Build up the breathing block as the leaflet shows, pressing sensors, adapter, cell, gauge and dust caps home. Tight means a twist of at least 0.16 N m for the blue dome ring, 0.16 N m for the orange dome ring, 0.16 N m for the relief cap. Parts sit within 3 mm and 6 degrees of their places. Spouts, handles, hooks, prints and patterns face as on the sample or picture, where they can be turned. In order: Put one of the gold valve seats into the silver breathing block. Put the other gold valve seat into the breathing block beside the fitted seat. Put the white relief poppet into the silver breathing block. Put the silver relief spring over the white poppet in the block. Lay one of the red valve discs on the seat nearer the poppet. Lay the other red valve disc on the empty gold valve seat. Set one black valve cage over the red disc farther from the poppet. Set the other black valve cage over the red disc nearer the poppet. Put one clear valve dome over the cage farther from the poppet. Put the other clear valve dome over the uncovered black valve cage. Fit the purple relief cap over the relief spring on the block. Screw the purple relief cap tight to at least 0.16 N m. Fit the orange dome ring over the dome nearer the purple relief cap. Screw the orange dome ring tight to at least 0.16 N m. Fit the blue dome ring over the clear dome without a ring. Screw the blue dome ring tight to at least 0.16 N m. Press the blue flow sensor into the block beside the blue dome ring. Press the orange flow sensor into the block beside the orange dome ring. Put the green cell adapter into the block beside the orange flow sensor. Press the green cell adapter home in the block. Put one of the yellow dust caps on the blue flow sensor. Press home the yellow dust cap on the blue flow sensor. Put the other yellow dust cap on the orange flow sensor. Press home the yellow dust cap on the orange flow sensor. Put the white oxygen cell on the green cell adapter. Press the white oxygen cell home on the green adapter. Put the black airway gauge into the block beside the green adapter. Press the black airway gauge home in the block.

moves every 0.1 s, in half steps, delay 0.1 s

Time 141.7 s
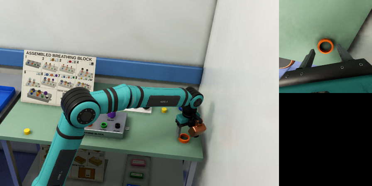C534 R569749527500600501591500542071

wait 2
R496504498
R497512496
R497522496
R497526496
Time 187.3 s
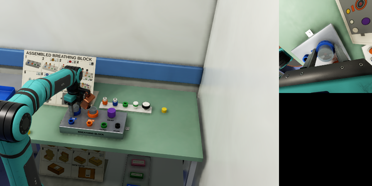C534 R424743556500600500551500586055

R499494498500640500500
R499494499500624500500
R499494497500600500500
R499492497500564500500
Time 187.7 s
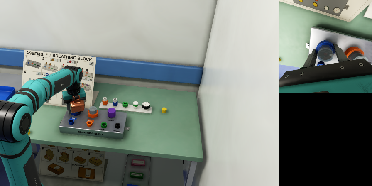C534 R424743556500600500596500529055

R499492498500534500500
hold
hold
hold
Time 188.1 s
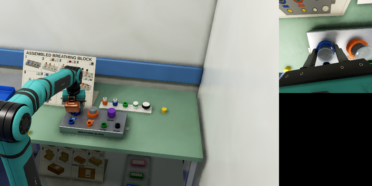C534 R424743556500600500600500508055

hold
R498492498500500500512
hold
hold
hold
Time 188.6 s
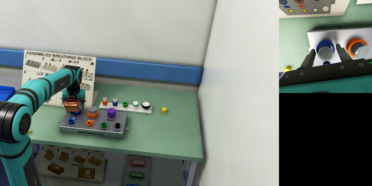C534 R424743556500600500600500508067

R500502500500484500500
R500502498500454500500
R500504498500418500500
R500502498500388500500
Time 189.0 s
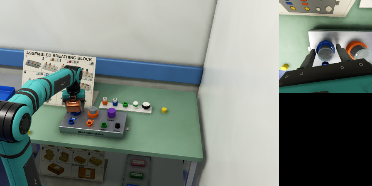C534 R424743556500600500598500521067

R501500498500370500500
R499498497500362500500
R500498497500358500500
R499498499500356500500
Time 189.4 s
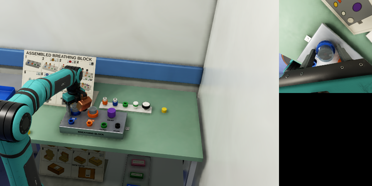C534 R424743556500600500561501579067

R499498498502356499500
R499498498502356499500
R500498498502356500500
R500498498500356500500
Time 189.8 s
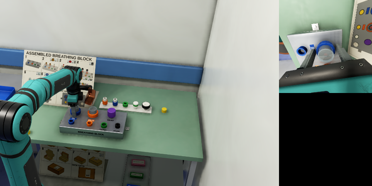C534 R424744556500600500487500599067

R500498498500356500500
R499498497500358500500
R500496497502358501500
R500496497501358501500
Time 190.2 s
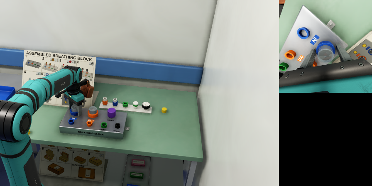C534 R424744556500600500420500560067

R499498498501356502500
R499498498500356500500
R500498498500356500500
R500498498500356500500
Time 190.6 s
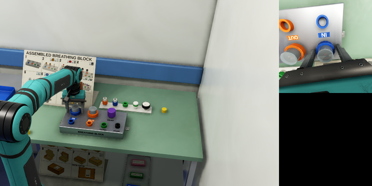C534 R424744556500600500401500485067

R500498498500356500500
R500498500500356500500
R500498500500358500500
R499498499500358500500
